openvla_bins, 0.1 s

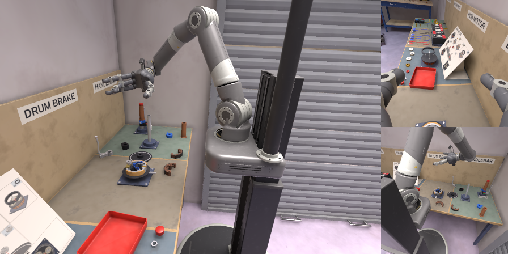R -265 -155 894, -23 61 -76, -97 -17 16, 122, tips 0 -76 176, 30 125 157, 0 70 178, -30 125 157. Base. Camera 636, 4 -93 -38

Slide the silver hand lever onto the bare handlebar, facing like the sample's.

123 132 137 144 111 120 176 128 130 128 128 128 128 128 125 128 128 128 128 128 128 128
